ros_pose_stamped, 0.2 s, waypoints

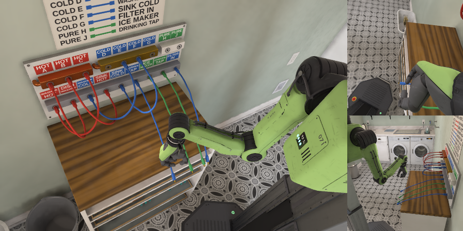R 379 -121 992, -60 9 -79, 80 -2 -61, 10, tips 18 30 106, 18 65 108, 6 43 74, -10 40 66. Base. Camera 508 325 1904, -9 -59 -80, -99 -3 13
pose: {position: {x: 0.3790, y: -0.1207, z: 0.9921}, orientation: {x: -0.687, y: -0.652, z: 0.196, w: 0.255}}
gripper: {position: 0.0096}
thumb: {thumb_x: 0.0179, thumb_y: 0.0295, thumb_z: 0.1062}
index: {index_x: 0.0177, index_y: 0.0648, index_z: 0.1077}
middle: {middle_x: 0.0060, middle_y: 0.0434, middle_z: 0.0745}
ring: {ring_x: -0.0101, ring_y: 0.0401, ring_z: 0.0659}
base: {forward: 0.0000, left: 0.0000, turn_left: 0.000}

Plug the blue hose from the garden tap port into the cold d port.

pose: {position: {x: 0.3773, y: -0.1204, z: 0.9929}, orientation: {x: -0.687, y: -0.652, z: 0.195, w: 0.255}}
gripper: {position: 0.0095}
thumb: {thumb_x: 0.0177, thumb_y: 0.0292, thumb_z: 0.1062}
index: {index_x: 0.0176, index_y: 0.0647, index_z: 0.1074}
middle: {middle_x: 0.0058, middle_y: 0.0438, middle_z: 0.0739}
ring: {ring_x: -0.0101, ring_y: 0.0401, ring_z: 0.0660}
base: {forward: -0.0013, left: 0.0000, turn_left: -0.052}
